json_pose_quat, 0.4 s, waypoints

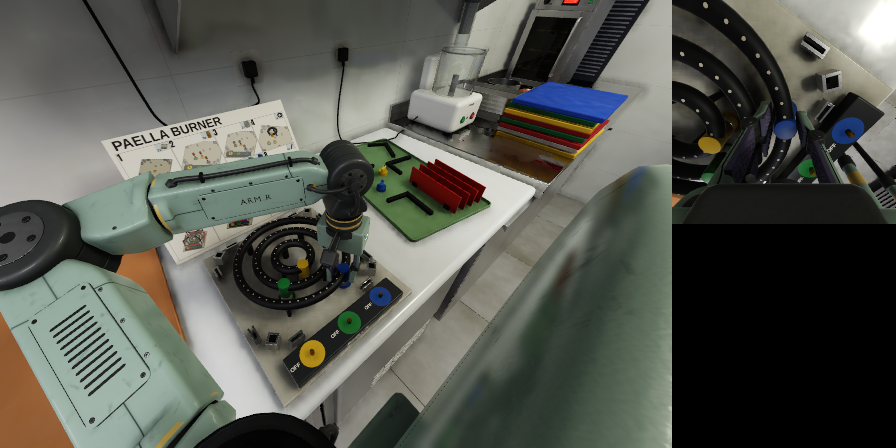R 454 -270 51, -1 0 -100, -87 -50 1, 31. Base. Head -40 43. Camera 219 -53 487, 56 -47 -68, -64 -76 0
{"arm": {"position": [0.454, -0.270, 0.051], "rotation": [0.002, 0.865, -0.501, -0.003], "gripper": 0.031}, "base": [0.000, 0.000, 0.000], "head": [-0.701, 0.750]}

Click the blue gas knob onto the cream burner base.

{"arm": {"position": [0.457, -0.269, 0.092]}}
